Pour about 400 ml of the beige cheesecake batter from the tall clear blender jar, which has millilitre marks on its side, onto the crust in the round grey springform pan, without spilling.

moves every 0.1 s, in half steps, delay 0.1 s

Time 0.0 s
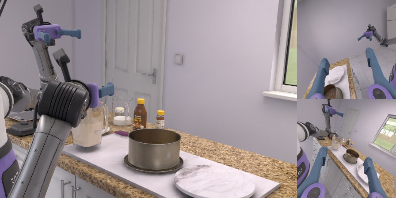C511 R465536452500507600600491501100e440598359 L433509539567507426426512434100e402577614

hold
R500494500 L500494500
R500480500e500482500 L500480500e498480501
R500468500e497466500 L500468500e503468497
R500466500e496464498 L500466500e506466498
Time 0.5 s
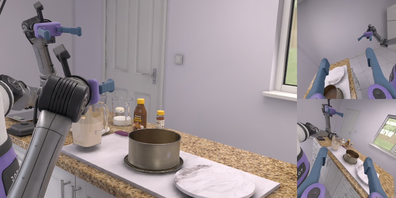C511 R465533452500507600600491501100e440597359 L433505539567507426426512434100e401574615

R500474500e497474500 L500474500e502474499
L500486500e500486500
hold
R500500500 L500500500
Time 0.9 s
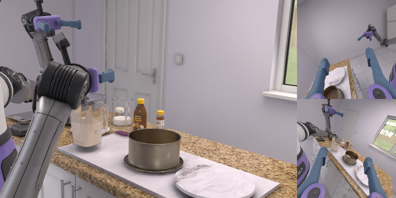C511 R465529452500507600600491501100e439591359 L433501539567507426426512434100e402569614

hold
hold
L503496482498504504460
L504494462497510508460
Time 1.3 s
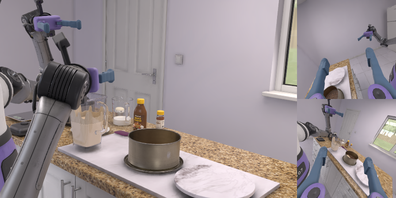C511 R465528452500507600600491501100e440591359 L433501538567507426426512434100e402569614

L508494445495514512460
L513492436492516518460
L518494436486514523460
L522498443483510526469
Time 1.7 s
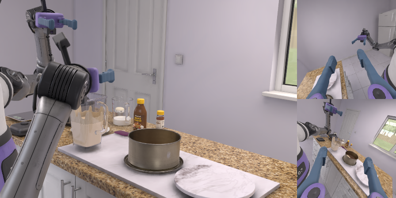C511 R465528452500507600600491501100e440591359 L435499526558511419419499442052e395559618

L527500452480508526500
L531502459477506525500
L536508463477504528500
L539516460478502527500
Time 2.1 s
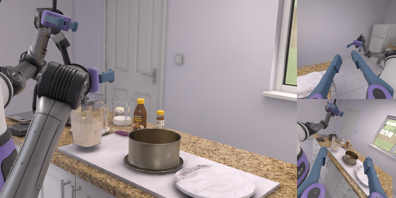C511 R465528452500507600600491501100e440591359 L442500516551509415419474448028e380543619

L534528454481506527500
L527538449485514529500
L519542452487518527500
L510544460488520526500
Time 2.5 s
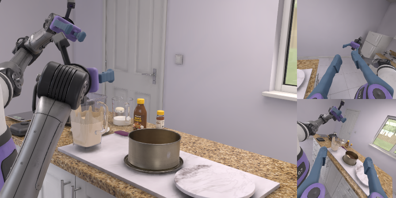C511 R465528452500507600600491501100e440591359 L449506505543509410424450458028e377527616

L502542469487520525500
L501538477484518524500
L504536489480516526500
L507534499479514524500
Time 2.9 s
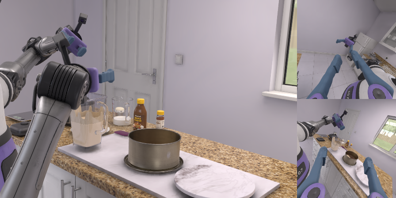C511 R465528452500507600600491500100e440591359 L450515499529505404431432475028e387527616

L511530509479508524500
L513528515477504525500
L515526517479502524500
L517524517483500520500
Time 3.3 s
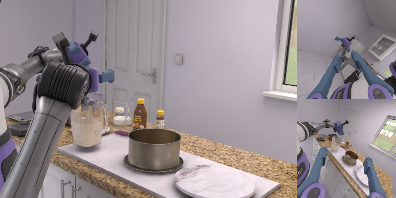C511 R465528452500507600600491500100e440591359 L452522501523493403444417492028e391537617

L512514511489500512500
hold
hold
hold
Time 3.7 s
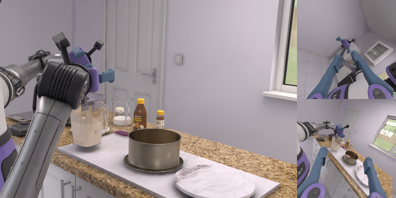C511 R465528452500507600600491501100e440591359 L454525503524488404451413498028e391541618

L509514511494498511500
L520528523484496522500
L524534530479494524500
L526536533477492525500
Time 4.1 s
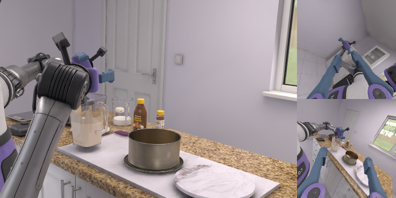C511 R465528452500507600600491501100e440591359 L457528506527483405460409504028e390544618

L526538536477490528500
L526540536477490528500
L523542536477488528500
L523544538480488528500
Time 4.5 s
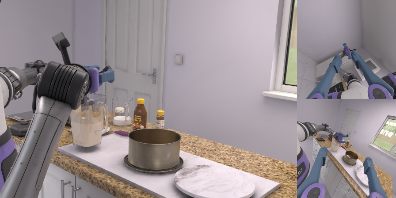C511 R465528452500507600600491501100e440591359 L463537514539474412479404519028e385551619

L520544538480488528500
L520544538478486527500
L519546537478486527500
L516546536477488525500
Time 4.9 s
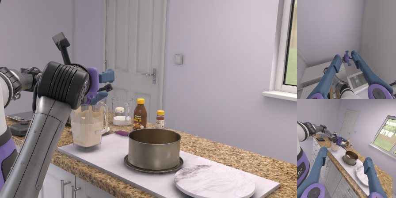C511 R465528452500507600600491501100e440591359 L467547523554469421497406534028e378558618

L512546538477488525500
L510546536477486525500
L508546533474486525500
L505544533476486524500
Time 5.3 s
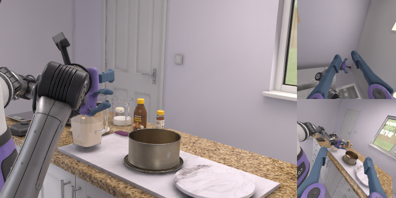C511 R465528452500507600600491501100e440591359 L470558531567468433510415552028e371565617

L505544533474488522500
L504544531472488522500
L502540530473488521500
L501538528472488519500
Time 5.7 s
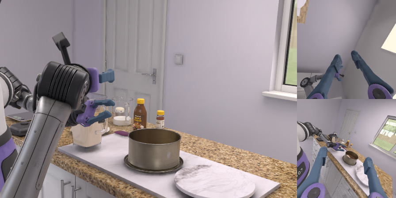C511 R465528452500507600600491501100e440591359 L471567538579468447518430569028e363574613

L500536527470486518500
L498534525469486516500
L497532524468488515500
L500528524467488513500e474536470
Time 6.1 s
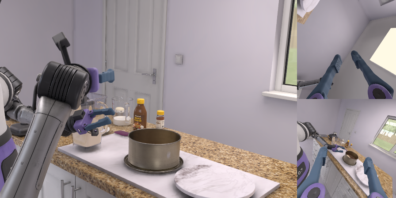C511 R465528452500507600600491501100e440591359 L471575544587468463518451585028e355585606

L501524523468488512500e477538467
L500524521467488511500e477540464
L499520520465488509500
L499516520466488506500
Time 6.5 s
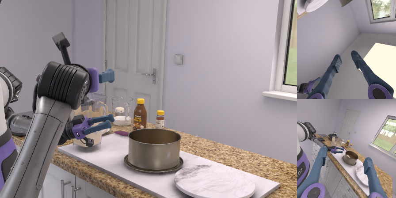C511 R465528452500507600600491501100e440591359 L471581549593469480513477596028e349593599

L499514520466488503500
L500514521464488502500
L500510521466486501500
L500508521466486501500
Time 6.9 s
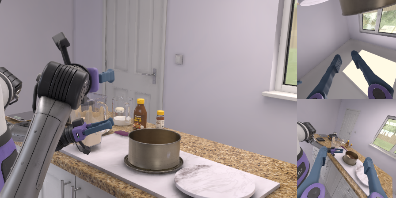C511 R465528452500507600600491501100e440591359 L470584554595468497504504600028e346602590

L500504521465486499500
L501502523465486496500
L500502524466486495500
L498502525468486494500
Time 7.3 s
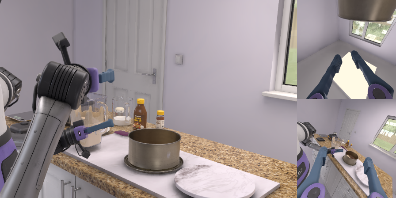C511 R465528452500507600600491501100e440591359 L471585559593468516494530595028e345610580

L498500528466484492500
L498498528466484492500
L495498528468484491500
L494498529468482488500
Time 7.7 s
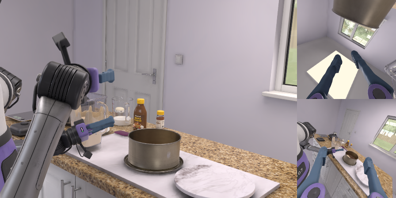C511 R465528452500507600600491501100e440591359 L470585565588469535486554583028e346617570

L494500532468482488500
L491500535470482490500
L488500535471482488500
L487502533471482485500
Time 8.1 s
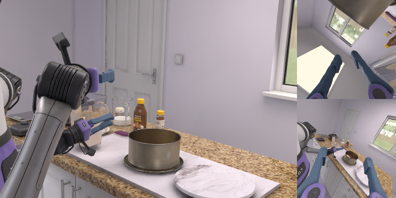C511 R465528452500507600600491501100e440591359 L468585571581472552482571568028e349622560

L485504534471480485500
L482506537473478487500
L479506537473478487500
L477508534473478487500
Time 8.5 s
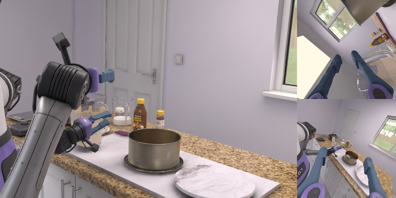C511 R465528452500507600600491501100e440591359 L464586580567478571482588545028e353626549

L475510532474478486500
L472512532474478486500
L470514532474476486500
L468516531477476486500
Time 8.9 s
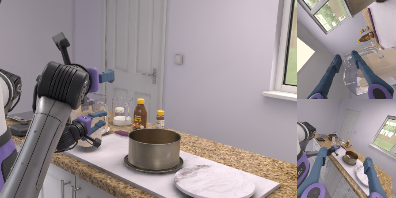C511 R465528452500507600600491501100e440591359 L459588586554486583485596526028e357629540

L471516525479480489500
L475514520482482489500
L476512518485484492500
L481510514488486492500
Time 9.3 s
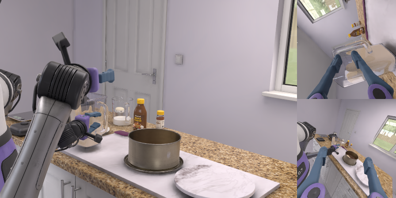C511 R465528452500507600600491501100e440591359 L452591593538497593493600507028e361630532

L488506508493492495500e508500493
Le503500503
hold
hold
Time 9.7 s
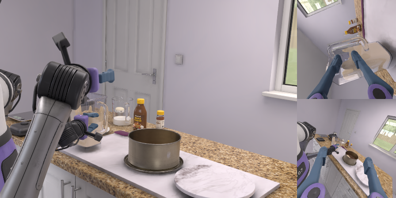C511 R465528452500507600600491501100e440591359 L450593594533500594495600502028e362630530

L502502511500502500500
L505504524500506500500
L509506537500512500500
L511506543500516500500
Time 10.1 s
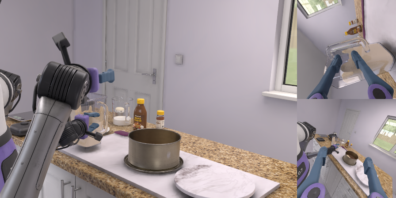C511 R465528452500507600600491501100e440591359 L451593598536500593495600502028e362630532

L513504542500520500500
L515502535500524500500
L516498531500524500500
L517498525500522500500
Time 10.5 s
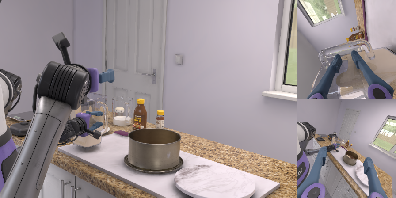C511 R465528452500507600600491501100e440591359 L454594607551500586496600503028e356628544

L516500521498518501500
L513500515498514501500
L507500508500508500500
hold
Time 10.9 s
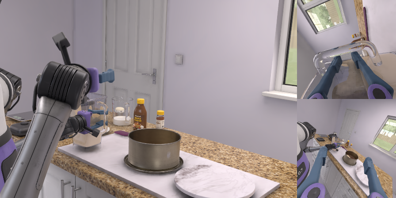C511 R465528452500507600600491501100e440591359 L457593611561500579496600503028e351625555

hold
L500500500501500502540
L498502501501500502540
L498502501500500500540
L498500501500500500540
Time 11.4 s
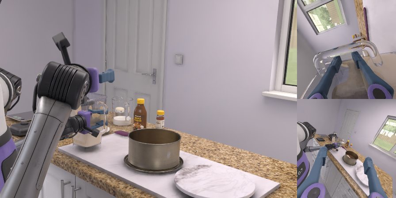C511 R465528452500507600600491501100e440591359 L457594611561500579495600504038e350624556

L500498500501500502538
hold
hold
hold
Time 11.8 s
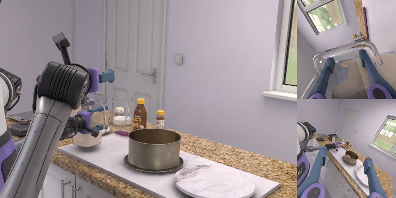C511 R465528452500507600600491501100e440591359 L457594611562500579495600504068e350624556

L500500500
hold
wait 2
L498490501503498503500
L498478504504498507500
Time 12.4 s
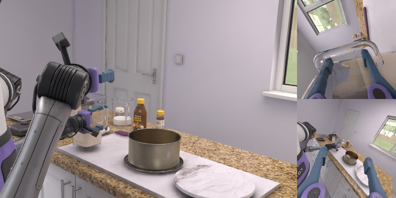C511 R465528452500507600600491501100e440591359 L457593611562500579495600504078e350624556

L508460503505500506500
L518446500507500505500
L520450498
L517464498
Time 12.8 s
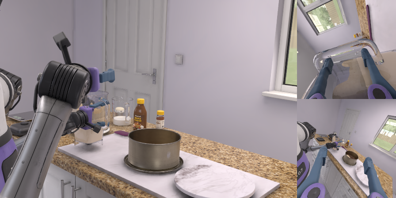C511 R465528453500507600600491501100e440591359 L459588612561500579493600505079e355624562

L510478499
hold
hold
hold
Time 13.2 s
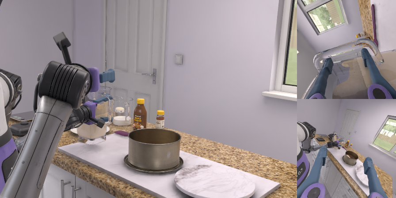C511 R465528453500507600600491501100e440591359 L462584612561500579493600505079e359625565

hold
hold
hold
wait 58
L504484489504496507500
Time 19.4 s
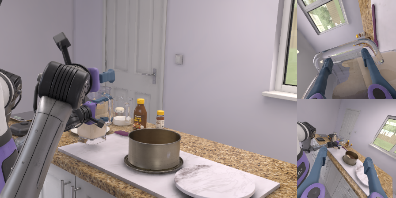C511 R465528453500507600600491501100e440591359 L462584612561499579494600506080e359625565

L510476475504490507500
L518468463502484506500
L523460453500482506500
L529448442497480503500
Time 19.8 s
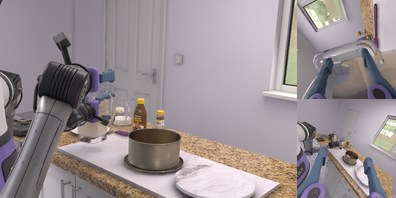C511 R465528453500507600600491501100e440591359 L465580607553501585493600504080e369628563

L533440434494480500500
L537436427492484497500
L540434427489490494500
L543436428485494492500
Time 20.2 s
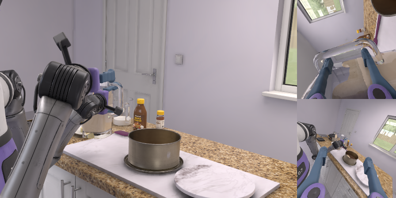C511 R465529453500507600600491501100e440591359 L472568593539506592498600495080e399630553

L546438428484498490500
L553440427482500489500
L559444427481504487500
L566450429480508486500
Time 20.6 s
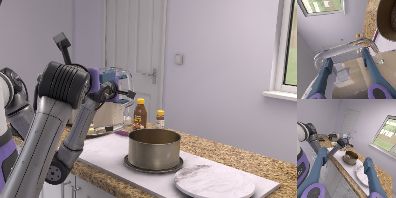C511 R465529453500507600600491500100e440591359 L482556578537515592510598480080e425621539

L571458432476508484500
L579470436474510486500
L586482438474510486500
L591494446475510487500e535454464
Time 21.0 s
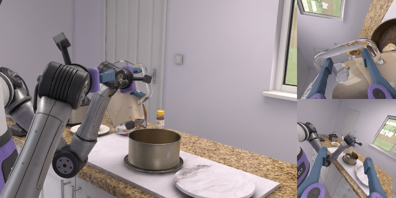C511 R465529453500507600600491500100e440591359 L498549565544526586523589461080e440609525

L592506454478510490500
L592518462481508493500
L592526465481506493500e524470497
L590532469483504493500e526472514
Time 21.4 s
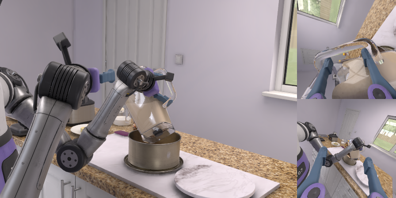C511 R465529453500507600600491500100e440591359 L519553557551533580532579447080e445602519

L587538477486504496500e524470509
L584540480486502499500e521466497
L576538481486502499500e523464493
L553528488482502495500
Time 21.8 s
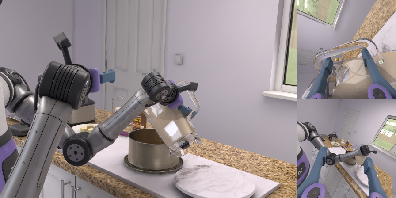C511 R465529453500507600600491500100e440591359 L538564554553536577537572441080e449597521

L524512500476502491500
L496498511471502488500
L482488516468504485500
L479486516471504485500
